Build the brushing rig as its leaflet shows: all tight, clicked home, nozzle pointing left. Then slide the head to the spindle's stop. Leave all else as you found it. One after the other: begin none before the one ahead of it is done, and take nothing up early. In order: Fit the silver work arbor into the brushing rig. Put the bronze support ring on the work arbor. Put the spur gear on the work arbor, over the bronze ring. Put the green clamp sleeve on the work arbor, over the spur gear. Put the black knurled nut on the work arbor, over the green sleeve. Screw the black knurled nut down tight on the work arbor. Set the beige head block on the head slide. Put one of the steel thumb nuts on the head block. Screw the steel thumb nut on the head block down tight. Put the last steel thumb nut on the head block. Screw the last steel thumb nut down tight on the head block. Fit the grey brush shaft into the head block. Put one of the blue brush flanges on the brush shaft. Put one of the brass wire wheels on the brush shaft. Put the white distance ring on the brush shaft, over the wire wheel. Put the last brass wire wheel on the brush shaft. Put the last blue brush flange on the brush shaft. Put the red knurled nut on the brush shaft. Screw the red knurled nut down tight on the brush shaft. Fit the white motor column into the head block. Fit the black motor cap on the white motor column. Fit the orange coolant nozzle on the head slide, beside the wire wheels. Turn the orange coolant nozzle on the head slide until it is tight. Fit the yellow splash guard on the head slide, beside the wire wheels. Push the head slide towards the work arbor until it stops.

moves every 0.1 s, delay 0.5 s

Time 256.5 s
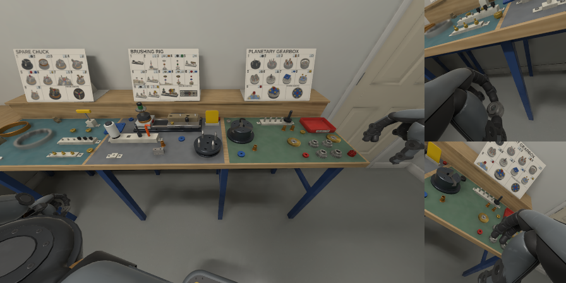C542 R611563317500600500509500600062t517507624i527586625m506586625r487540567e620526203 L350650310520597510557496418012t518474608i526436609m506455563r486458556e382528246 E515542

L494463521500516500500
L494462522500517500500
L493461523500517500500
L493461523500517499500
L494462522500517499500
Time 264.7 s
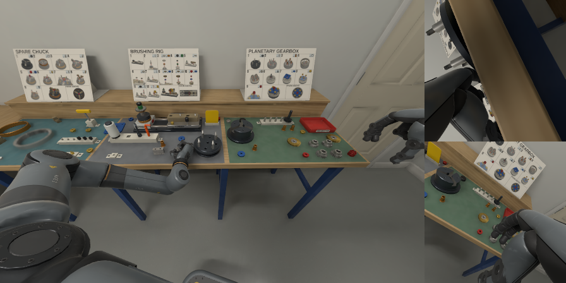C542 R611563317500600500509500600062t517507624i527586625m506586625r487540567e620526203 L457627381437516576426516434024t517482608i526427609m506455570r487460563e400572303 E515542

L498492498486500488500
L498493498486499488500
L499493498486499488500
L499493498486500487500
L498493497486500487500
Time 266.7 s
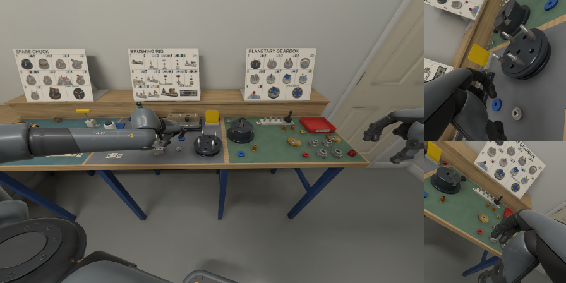C542 R611563317500600500509500600062t517507624i527586625m506586625r487540567e620526203 L454613377484597518436504423024t517482607i526426609m506456575r487460567e387539287 E515542

L499501501485499487500
L498503501485500488500
L498503501485500488500
L499502502485500487500
L499502502486500487500
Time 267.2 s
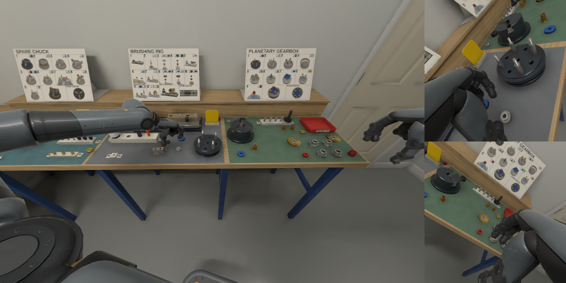C542 R611563317500600500509500600062t517507624i527586625m506586625r487540567e620526203 L454613377507599492437498422024t517482607i526426609m506456575r487460567e389537289 E515542

L499502502486500488500
L499503501487499489500
L499503501489499491500
L499502500494500495500
hold
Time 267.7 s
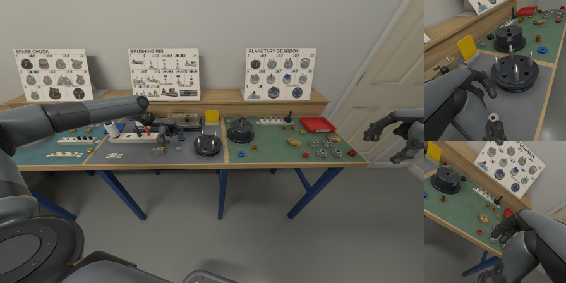C542 R611563317500600500509500600062t517507624i527586625m506586625r487540567e620526203 L454614377529590466437492423024t517482607i526426609m506456575r487460567e392541295 E515542

hold
Li500500501
Lt500502504i500497506
Lt500509512i501487513
Lt500521515i502476514
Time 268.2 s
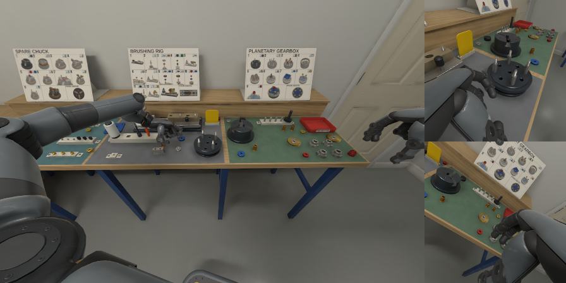C542 R611563317500600500509500600062t517507624i527586625m506586625r487540567e620526203 L454615376542577452435488425024t517482607i526426609m506456575r487460567e396548301 E515542

Lt500526511i502475508
Lt500521503
Li501494499
Lt500505499
hold
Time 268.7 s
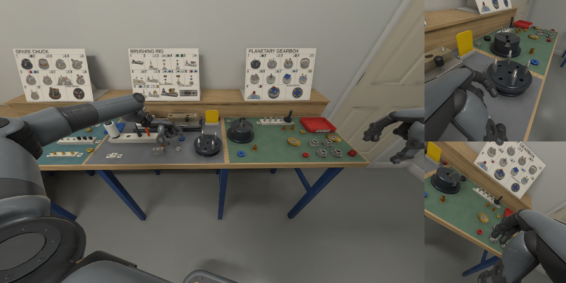C542 R611563317500600500509500600062t517507624i527586625m506586625r487540567e620526203 L454615376542577452435488425035t517487616i527416620m506456575r487460567e396548301 E515542

hold
L497504503500495500500t501498501i500503501
L495508506500489501500t500492502i499508501
L494509507501487501500t500489502i499511501
L494508507501487501500t500490501i499510500
L495509507501487501500t500488500
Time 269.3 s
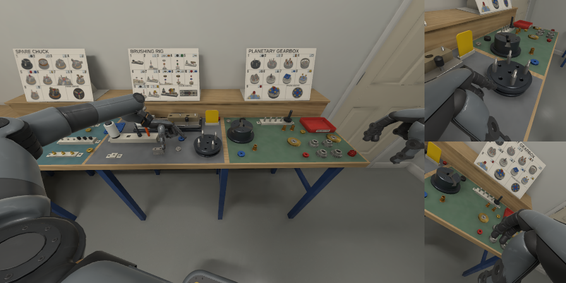C542 R611563317500600500509500600062t517507624i527586625m506586625r487540567e620526203 L454615376542577452435488425070t516513622i529396624m506456575r487460567e396548301 E515542

L495508507501488501500t500490500i500506499
L497505504501493501500t500490499i499509499
Lt500489500i499510500
Lt500490500i499511500
Lt500497500i500504500
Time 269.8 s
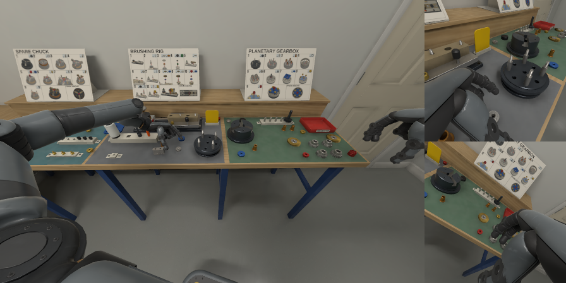C542 R611563317500600500509500600062t517507624i527586625m506586625r487540567e620526203 L451619380550578462452488413052t517501624i528410626m506456575r487460567e394547299 E515542

Lt501486498i499515497m500500498r500500498
Lt500501500i500503500m500501500r500499500
Lt500499500m500500501
Lm500500501r500500501
Li500498500
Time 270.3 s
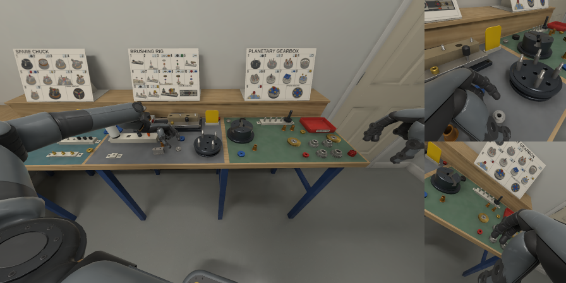C542 R611563317500600500509500600062t517507624i527586625m506586625r487540567e620526203 L450621382552579467460488409029t517485624i526423625m506456575r487460567e392547297 E515542

hold
L501501500
L504508502
L506515505
L506516505e507506508
L503512503
L502509501
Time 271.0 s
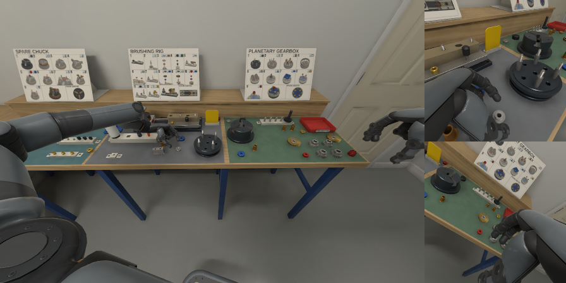C542 R611563317500600500509500600062t517507624i527586625m506586625r487540567e620526203 L450620382552579467459489409024t517482623i526426625m506456575r487460567e392547297 E515542

L501510500
L501509500
L500509500500499500500
L499508500
L500508500
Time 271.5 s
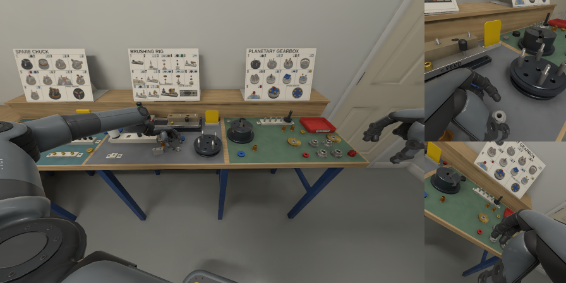C542 R611563317500600500509500600062t517507624i527586625m506586625r487540567e620526203 L453627383552579467459488409024t517482623i526426625m506456575r487460567e395550300 E515542

L500505500
hold
hold
hold
hold
